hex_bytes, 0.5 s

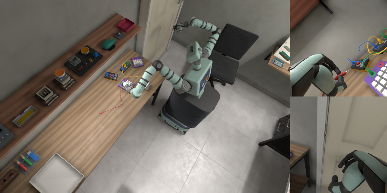R 469 1290 1451, -38 85 -36, -69 0 72, 14, tips 14 21 91, 14 58 92, 5 36 63. L -38 1398 823, -36 86 36, 66 50 -55, 0, tips 15 -29 90, 16 -45 92, 6 -38 52. Base. Camera 1533, 10 88 46, 99 -12 0

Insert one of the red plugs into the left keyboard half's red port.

800800800800800800D3980080080080080080080080080098076D8B88C3674C34FE4800800800800800800800800800800800800
